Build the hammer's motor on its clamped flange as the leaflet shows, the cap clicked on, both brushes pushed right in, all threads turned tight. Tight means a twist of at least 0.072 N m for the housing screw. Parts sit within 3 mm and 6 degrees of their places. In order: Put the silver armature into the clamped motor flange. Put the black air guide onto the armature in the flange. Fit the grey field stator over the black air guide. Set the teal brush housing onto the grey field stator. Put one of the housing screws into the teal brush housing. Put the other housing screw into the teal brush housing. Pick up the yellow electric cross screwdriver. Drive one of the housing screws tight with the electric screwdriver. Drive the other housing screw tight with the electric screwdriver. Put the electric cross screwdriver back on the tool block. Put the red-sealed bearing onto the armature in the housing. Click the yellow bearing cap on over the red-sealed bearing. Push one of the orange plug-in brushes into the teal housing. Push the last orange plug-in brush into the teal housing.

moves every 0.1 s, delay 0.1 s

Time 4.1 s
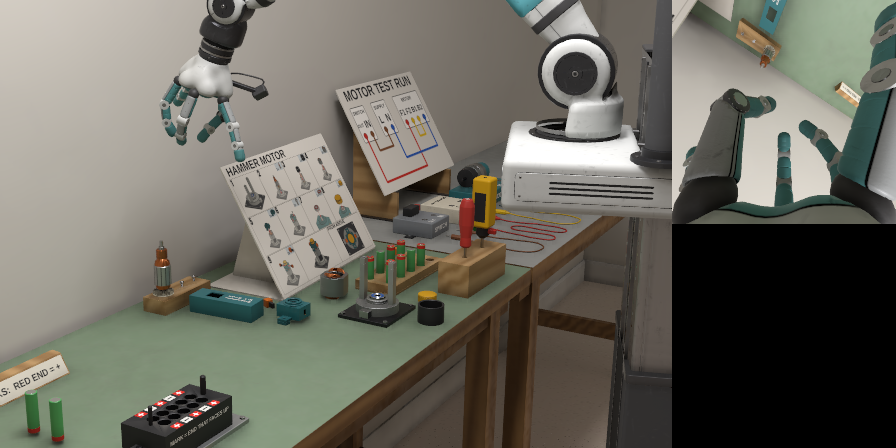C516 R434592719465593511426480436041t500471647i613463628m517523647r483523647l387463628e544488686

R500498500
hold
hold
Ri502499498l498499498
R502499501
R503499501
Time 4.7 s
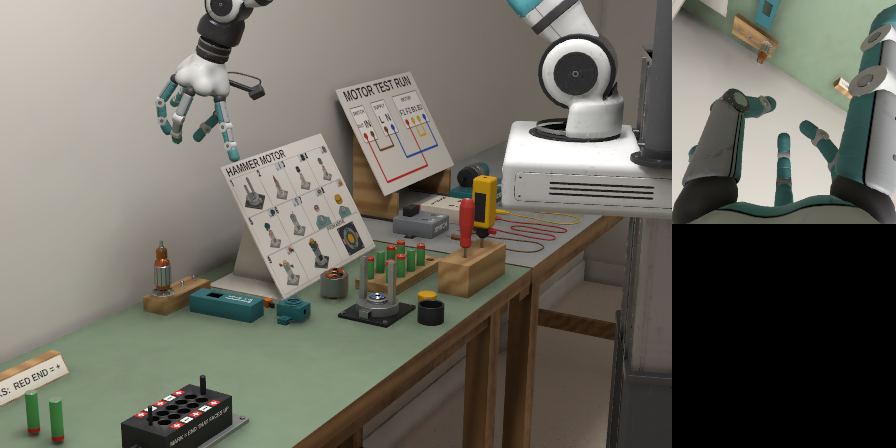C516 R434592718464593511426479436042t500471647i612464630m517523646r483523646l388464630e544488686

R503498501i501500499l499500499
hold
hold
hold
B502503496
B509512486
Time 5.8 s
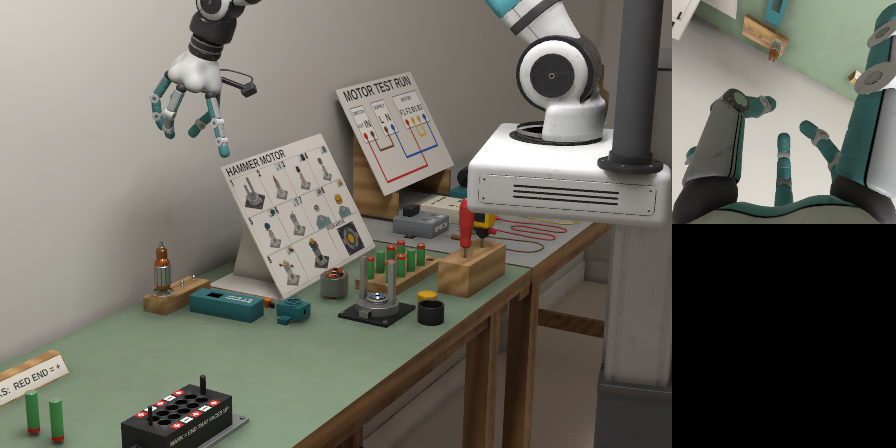C516 R429592728466593515419479445042t500471647i613463629m517523646r483523646l387463629e534488683

B538546442
B534542446
B529536454
B522528465
B514517478
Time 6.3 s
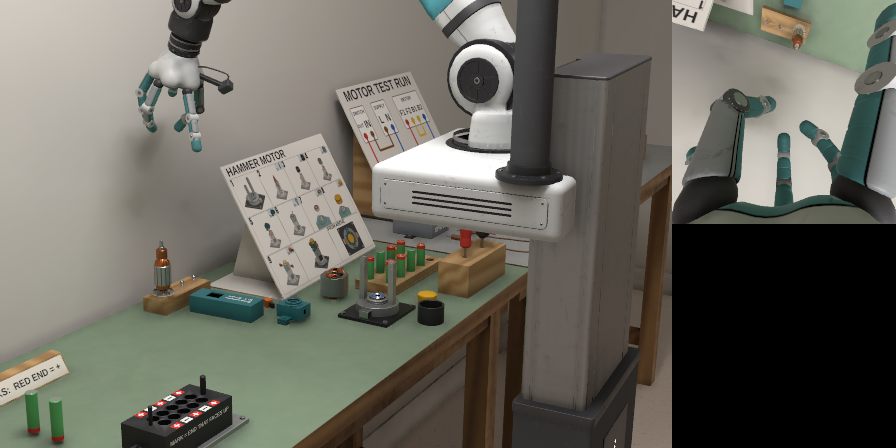C516 R420592745470593521410479462042t500471647i613463629m517523646r483523646l387463629e515488680

B505506491
hold
hold
hold
hold
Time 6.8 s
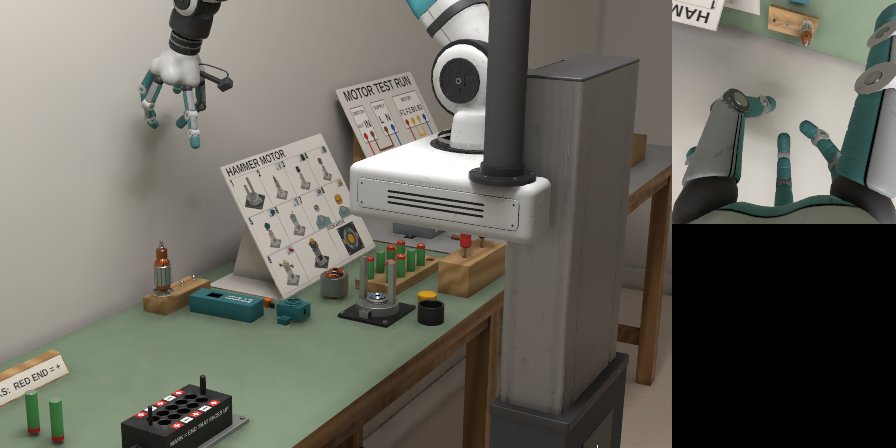C516 R420591750470593523408479466042t500471647i613463629m517523646r483523646l387463629e512488680

hold
hold
hold
hold
hold
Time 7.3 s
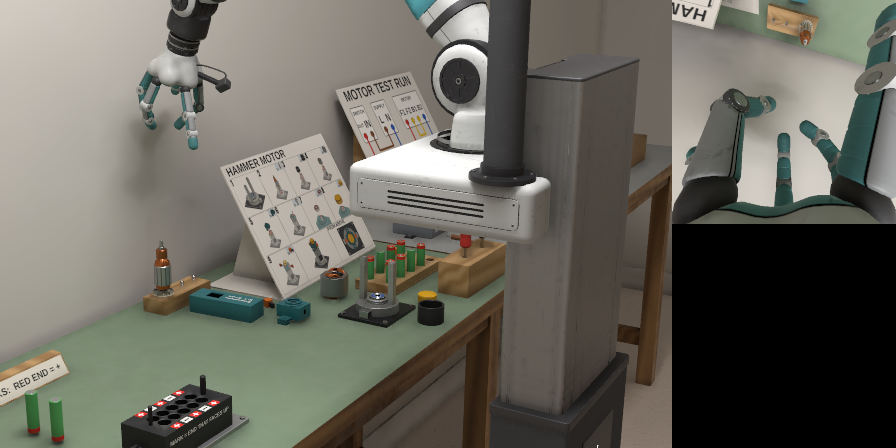C516 R419592749470593523408479466042t500471647i613463629m517523646r483523646l387463629e511488680

hold
R501503500e499504501
R501508500e499510501
R502514500e499516500
R502518500e499520500
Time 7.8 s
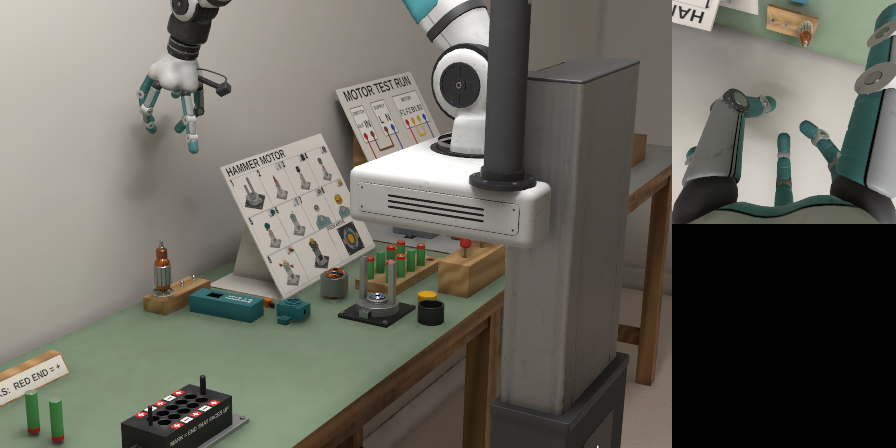C516 R419595749470593523408479466042t500471647i613463629m517523646r483523646l387463629e511490681

R501523500e499522501
R501524500e498523501
R502523500e498523501
R502521500e499522500
R502520500e499522500
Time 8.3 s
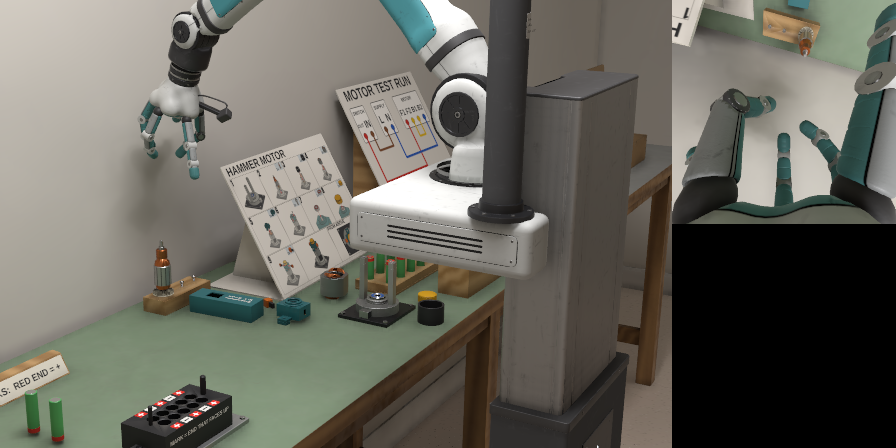C516 R419607750470593523408479466042t500471647i613463629m517523646r483523646l387463629e511501681

R501520499e499522500
R501519499e499522500
R501519500e500522500
R502521500e499523501
R502521500e499523501
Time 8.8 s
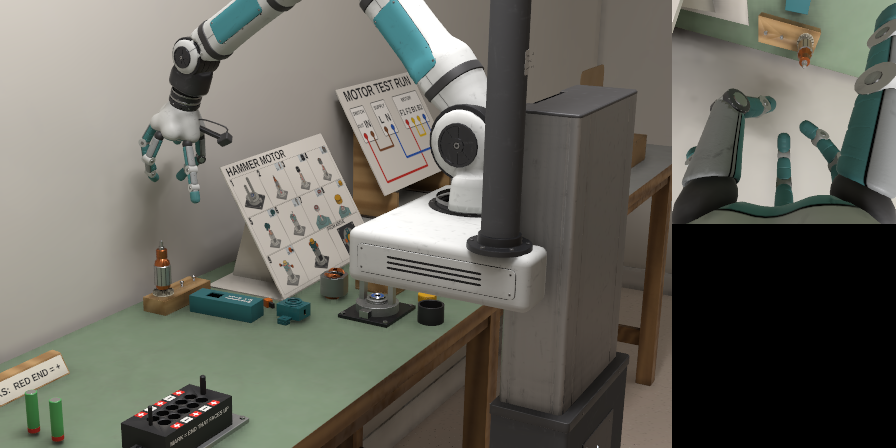C516 R419619749470593523408479466042t500471647i613463629m517523646r483523646l387463629e511513681

R501520500e499522501
R501518500e499521500
R501519500e499521500
R502520500e499521501
R502519500e499521501
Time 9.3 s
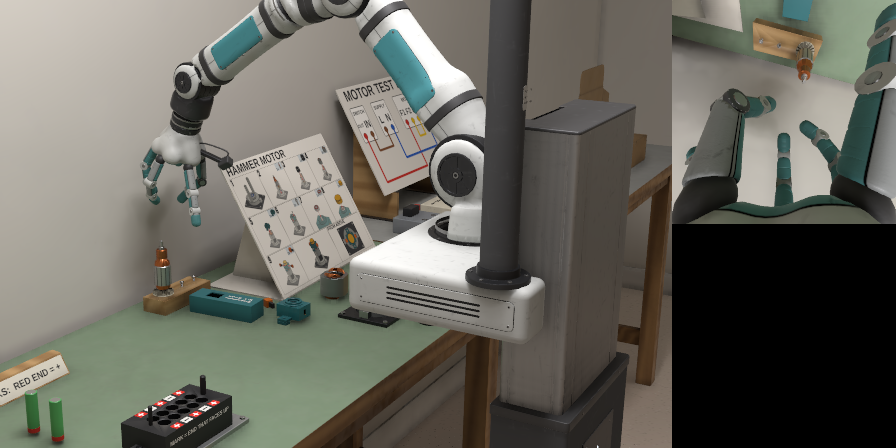C516 R419630749470593523408479466042t500471647i613463629m517523646r483523646l387463629e511524681

R501518500e500521500
R501515500e500521499
R501510500e501516499
hold
hold
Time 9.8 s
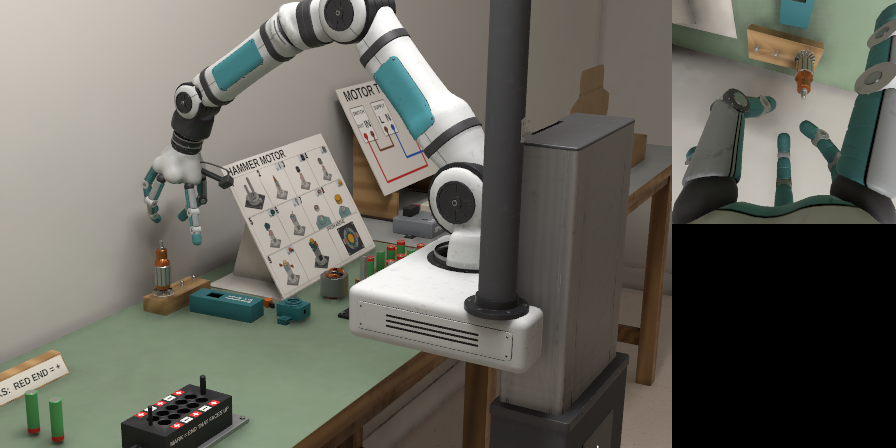C516 R419638749470593523408479466042t500471647i613463629m517523646r483523646l387463629e511534680

hold
hold
hold
hold
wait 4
R500503498497500496500
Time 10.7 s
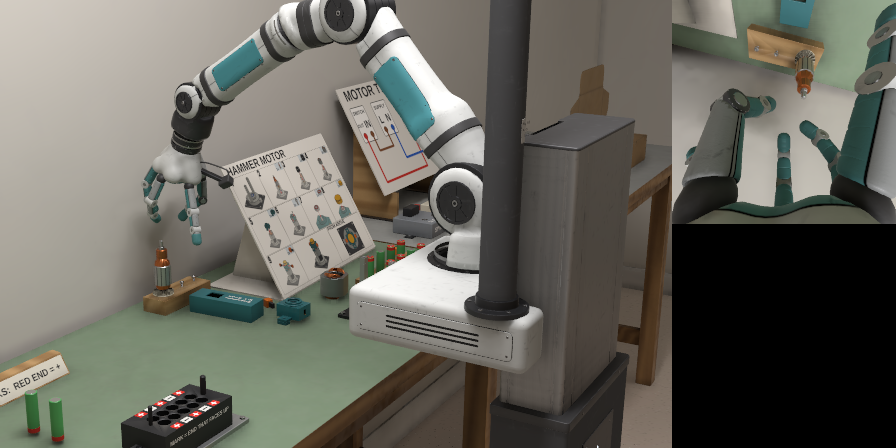C516 R419638749470593523408479466042t500471647i613463629m517523646r483523646l387463629e511534680

R497507496493500492500
R494513493490500487500
R493516492487500483500
R494519492488500484500
R495521494490500488500
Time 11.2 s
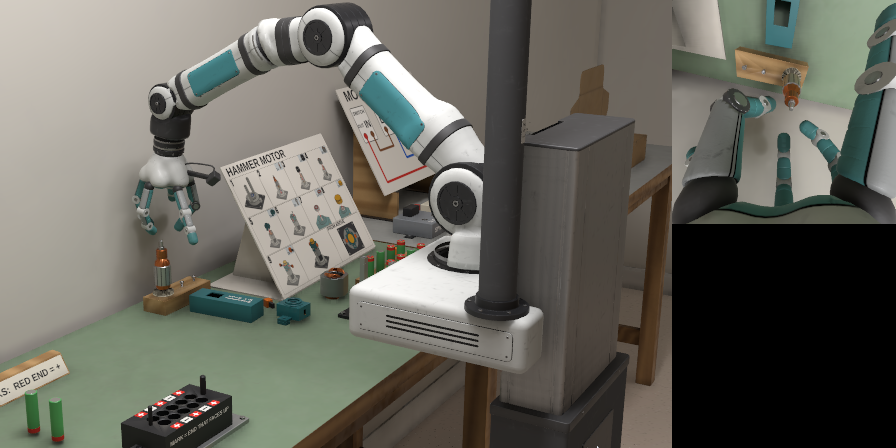C516 R417644746491599507405494468042t500471647i613463629m517523646r483523646l387463629e502544685

R499520496494500493500
R501519498
R502517499
R501515500t500502500m499499500r501499500
R501509501t500505500m497496500r503496500
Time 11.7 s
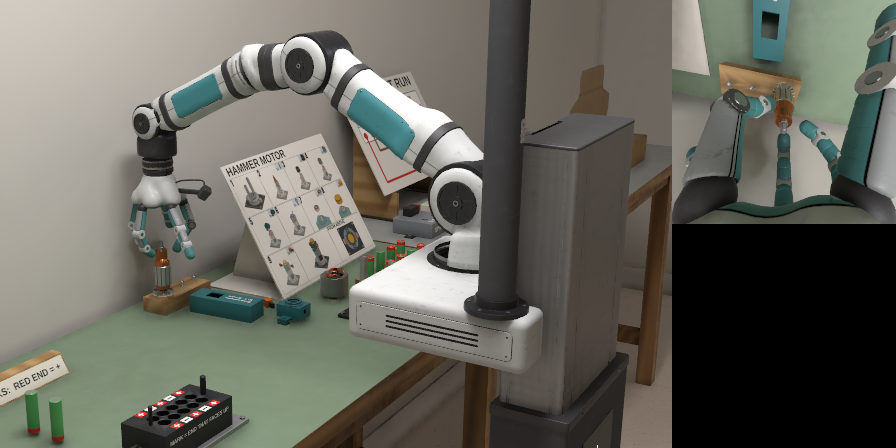C516 R416655744500600500405500468042t500471647i613463629m517523646r483523646l387463629e495556690

Rt500505500
Rt500505500m497496500r503496500
Rt500505500m497496500r503496500
Rt500505500m497496500r503496500
Rt500505500m497496500r503496500
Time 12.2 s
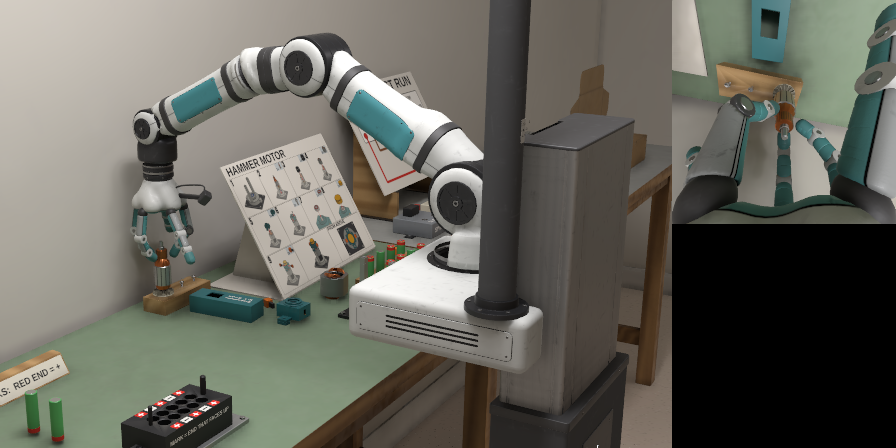C516 R416657744500600500405500468029t500478647i613463629m513518647r486518647l387463629e495557690

Rt500505500m497496500r503496500
Rt500505500m497496500r503496500
Rt500505500m497496500r503496500
Rt500500499m500499500r503496500
Rt500508495i498501502m495494496r504494496l502501502
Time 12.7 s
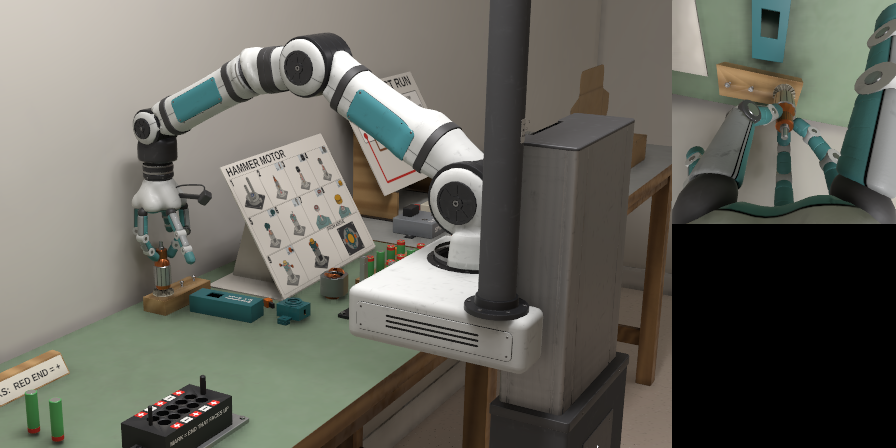C516 R416657744500600500405500468019t500483648i613463629m511515648r490514647l387463629e495557690

Rt500516490i495502505m491488492r508489492l505502505
Rt500520488i494502505m490486490r509487490l506502505
Rt500516491i494502505m492489493r507490493l506502505
Ri494502505l506502505
Ri494502505l506502505
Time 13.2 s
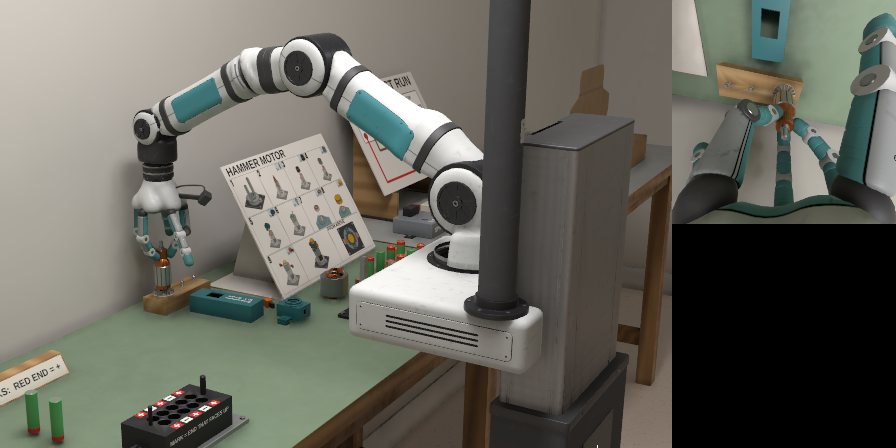C516 R416657745500600500405500468016t500484646i607466634m510514647r490513646l393466634e495557690

Ri494502505r508490493l506502505
Ri494502504l506502504
hold
hold
R501488499t500515492i496501502l504501502
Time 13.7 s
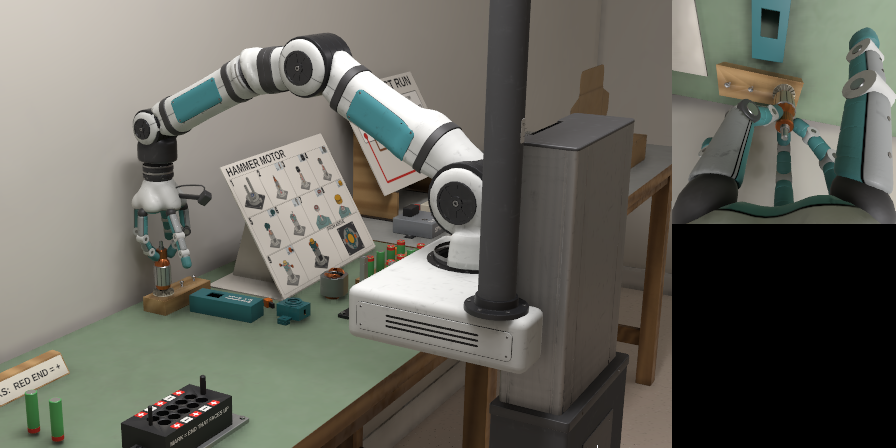C516 R416657744500600500405500468016t500484646i599468641m510514647r490513646l401468641e495557690

R501478499i495501503l505501503
R501470500t500516491i495501503m492488492r508489492l505501503
R504467500501499500500t500518489i496501502m491486490r509488491l504501502
R514466500502496501500t500520488m490484489r510486490
R526468498503493503500t500521487m489484488r511486489
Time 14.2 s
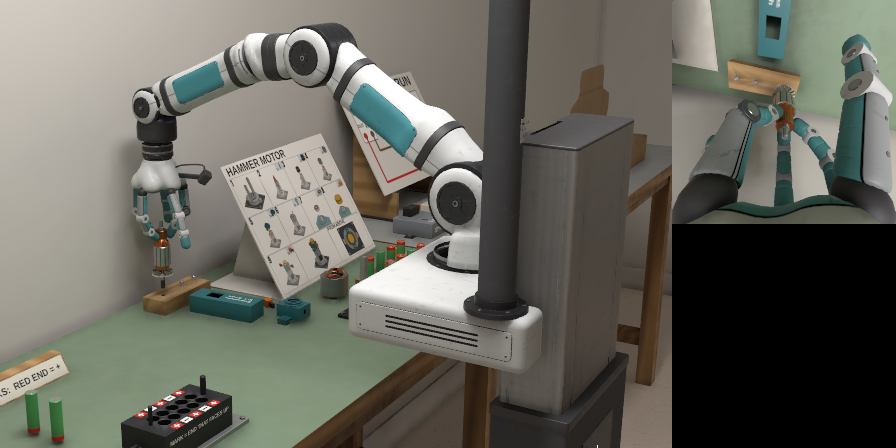C516 R417645744500600501406500467016t500484646i593470644m510514647r491513646l407470644e497553688

R539473498505489505500i498501501l502501501
R548477497507486505500t500520487i497501501l503501501
R553481497508485505500
R553483496509485505500
R553483497509485504500
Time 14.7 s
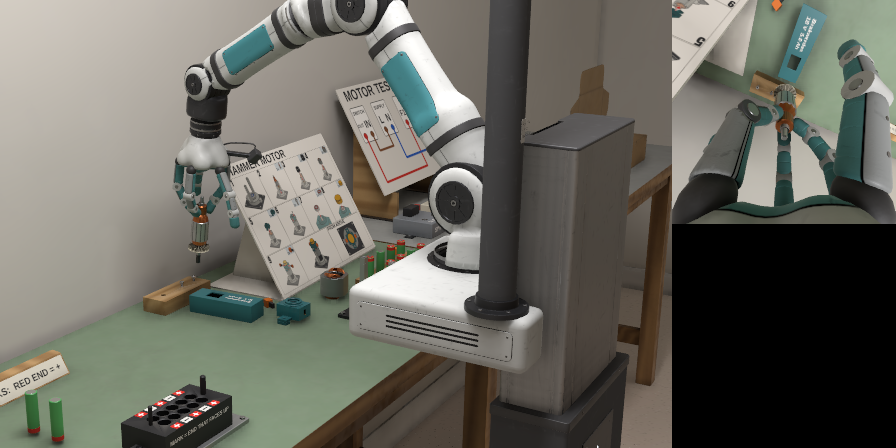C516 R439633743489599511416497446016t500485646i589471645m510513646r491513646l411471645e516531679

R552483496509486503500
R552485496508487502500
R553486497506488501500
R554488497503489499500
R554491497501491497500
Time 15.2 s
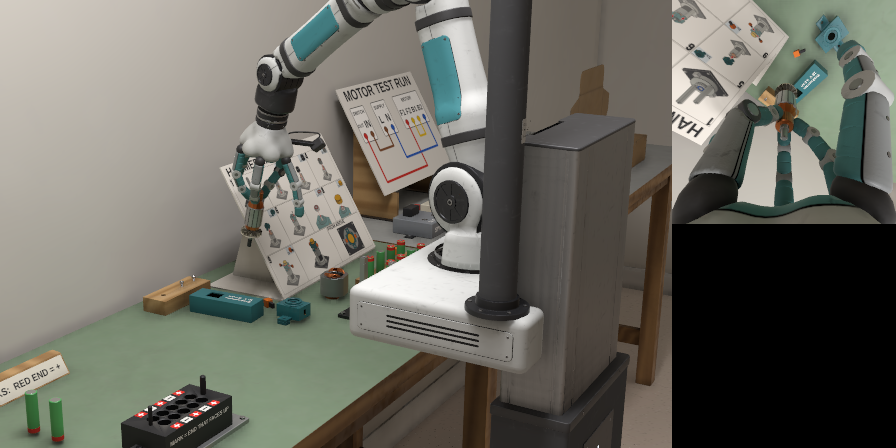C516 R467626742480596521432502427016t500485646i589471645m510513646r491513646l411471645e539517665

R553494498498493495500
R553496498496494493500
R553497498494495493500
R554498498493496492500
R554498498493496492500
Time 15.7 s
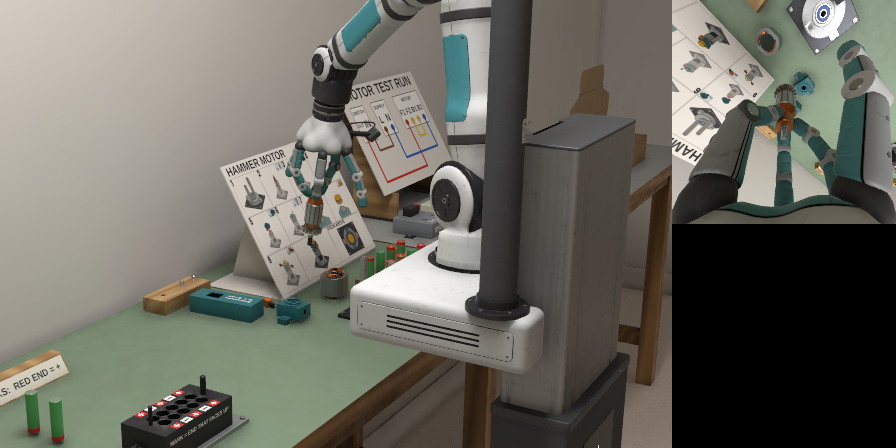C516 R496624741487598513442503419016t500485646i589471645m510513646r491513646l411471645e551514656

R553500498493496492500
R551504498493497493500
R546510498493497493500m490484489r510485489
R529520499
R511529500
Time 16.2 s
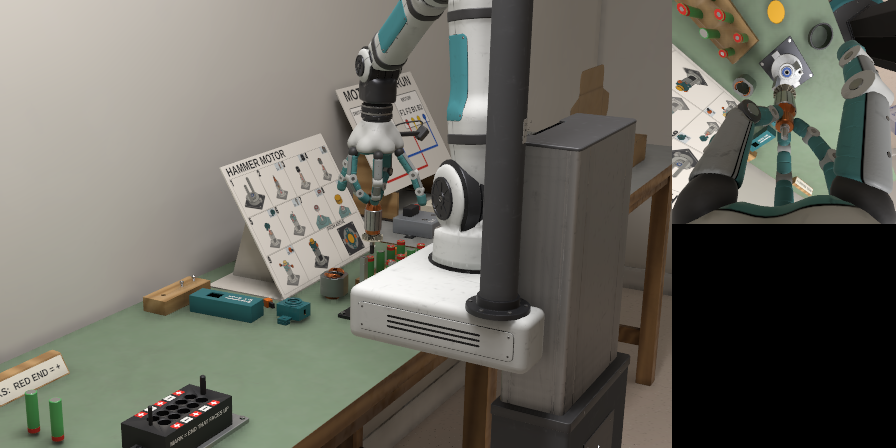C516 R522628739499600501448500415016t500485646i589471645m510513646r491513646l411471645e554514656

R501534500499500499500
R500533500
R500528500
R501522500
R501511499
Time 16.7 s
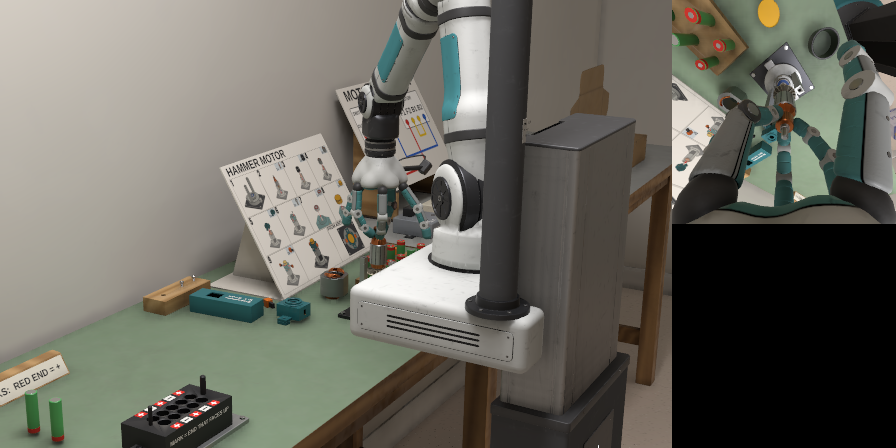C516 R523645740500600499448499415016t500485646i589471645m510513646r491513646l411471645e550516666

R501502499
hold
hold
hold
hold
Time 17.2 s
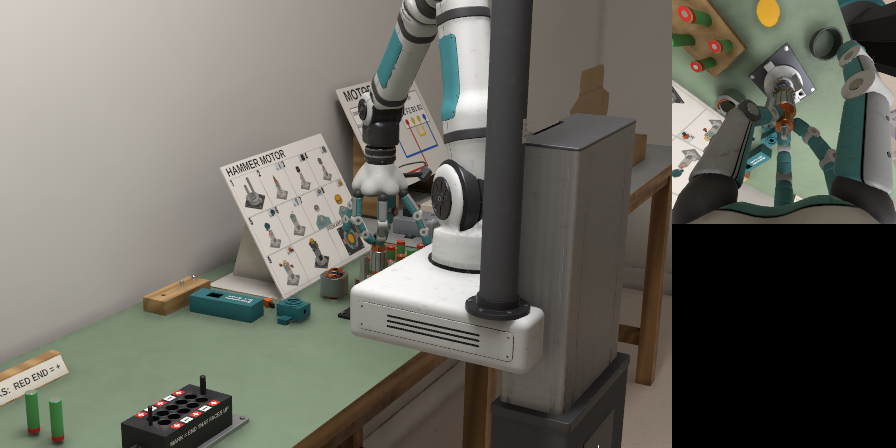C516 R523647739500600500448499415016t500485646i589471645m510513646r491513646l411471645e549516668

R500498499
hold
R500498499
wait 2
R500499500501500499500
hold
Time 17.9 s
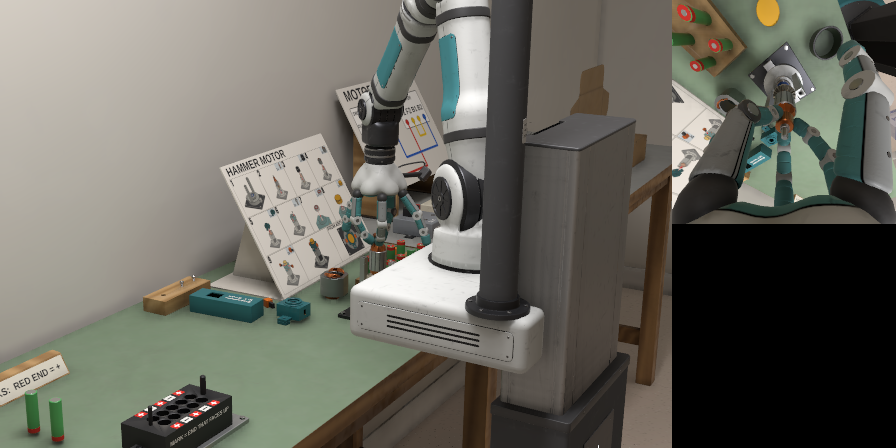C516 R523647739500600500448499415016t500485646i589471645m510513646r491513646l411471645e549516668

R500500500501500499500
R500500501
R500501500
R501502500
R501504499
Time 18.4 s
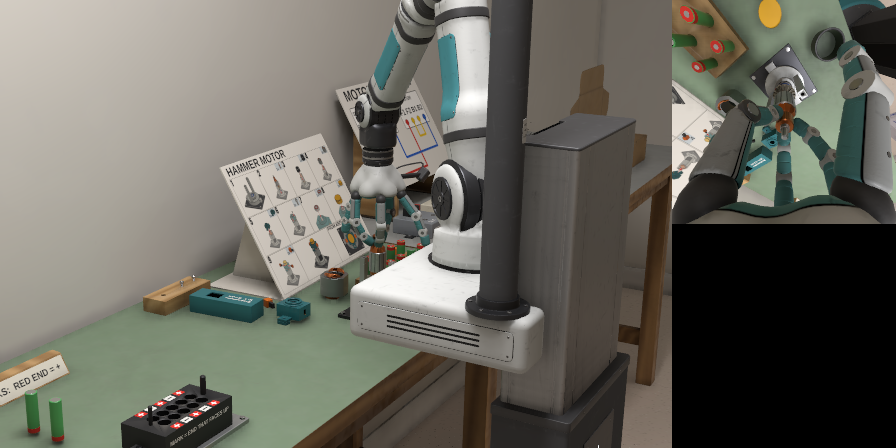C516 R523648740501600501448501415016t500485646i589471645m510513646r491513646l411471645e549517669

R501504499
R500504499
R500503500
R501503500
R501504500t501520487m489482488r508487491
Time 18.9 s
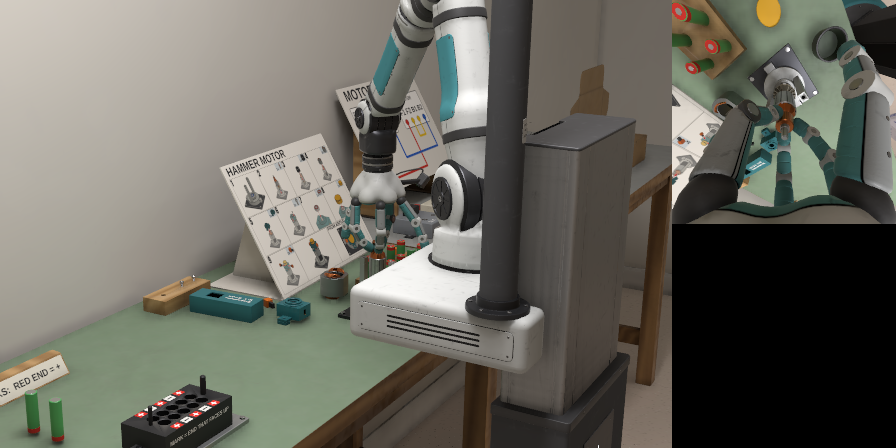C516 R523651740501600501448501415015t500485646i589471645m510514647r491511645l411471645e548517671

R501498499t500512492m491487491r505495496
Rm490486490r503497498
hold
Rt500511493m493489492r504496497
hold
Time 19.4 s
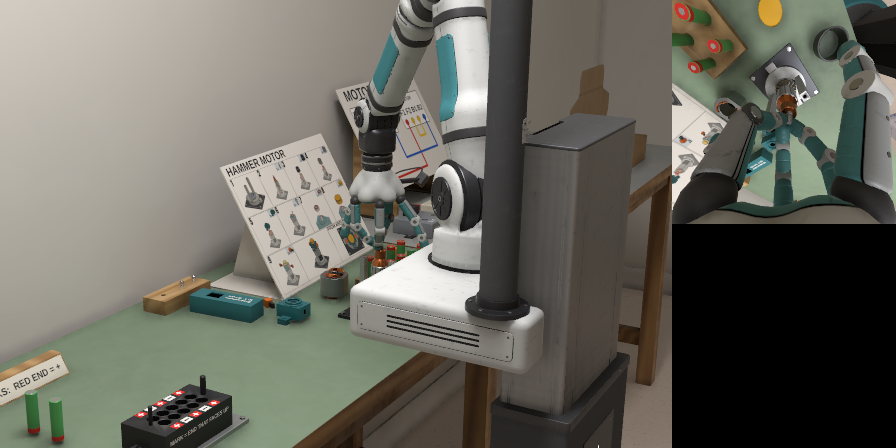C516 R522650740501600501448501415000t500493642i589471645m506509644r496503640l411471645e548517670

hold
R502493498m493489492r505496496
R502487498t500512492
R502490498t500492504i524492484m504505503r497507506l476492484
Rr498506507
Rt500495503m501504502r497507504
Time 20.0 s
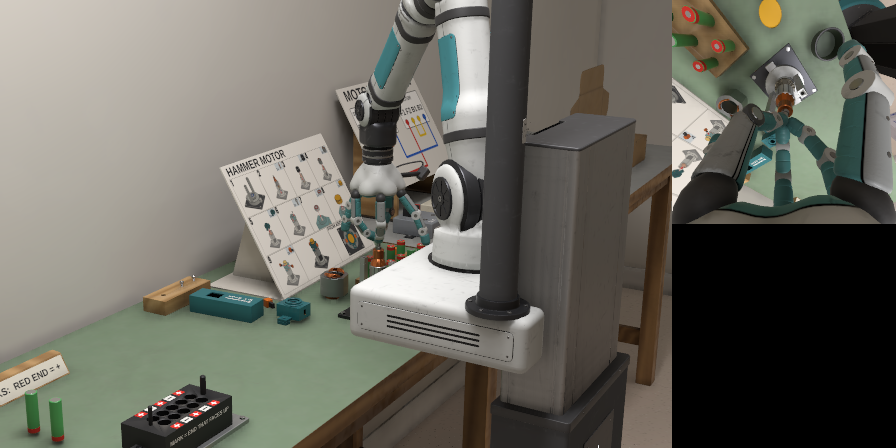C516 R523647740501600501448501415000t500493642i593470643m507507643r495504641l407470643e549516668

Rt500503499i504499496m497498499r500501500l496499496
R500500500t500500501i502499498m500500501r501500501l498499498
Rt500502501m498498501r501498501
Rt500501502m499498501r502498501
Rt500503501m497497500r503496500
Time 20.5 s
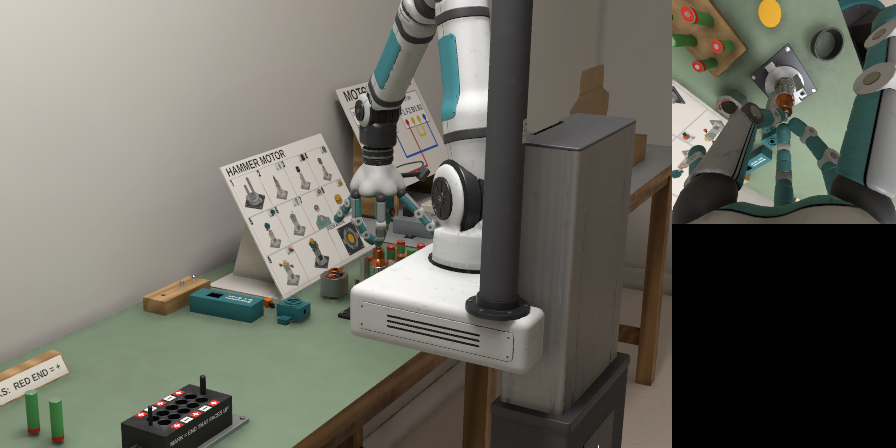C516 R523647740501600501448501415008t500489646i612463629m508511646r493509647l388463629e549516668

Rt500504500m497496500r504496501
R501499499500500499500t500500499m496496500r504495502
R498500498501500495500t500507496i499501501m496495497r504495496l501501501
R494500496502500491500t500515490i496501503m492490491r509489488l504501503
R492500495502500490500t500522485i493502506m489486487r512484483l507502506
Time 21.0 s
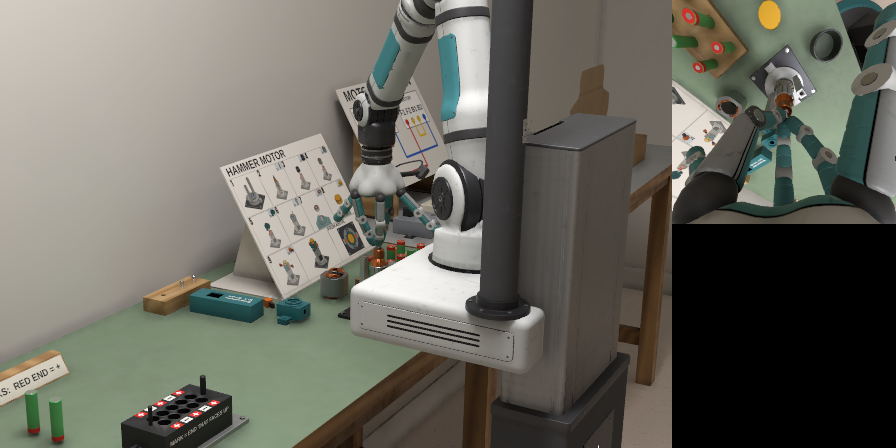C516 R522647739504600502448504415002t500490647i613463629m506507648r495506650l387463629e548517668

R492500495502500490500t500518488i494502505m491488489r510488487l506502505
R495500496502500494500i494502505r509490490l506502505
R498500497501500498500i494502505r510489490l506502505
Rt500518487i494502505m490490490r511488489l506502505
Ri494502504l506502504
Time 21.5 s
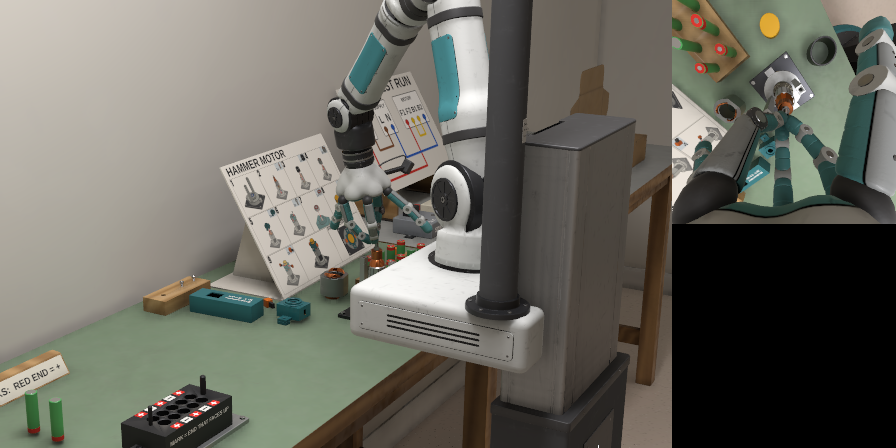C516 R520647738518598505449514415000t500494645i604466636m506504644r494503645l396466636e545517668

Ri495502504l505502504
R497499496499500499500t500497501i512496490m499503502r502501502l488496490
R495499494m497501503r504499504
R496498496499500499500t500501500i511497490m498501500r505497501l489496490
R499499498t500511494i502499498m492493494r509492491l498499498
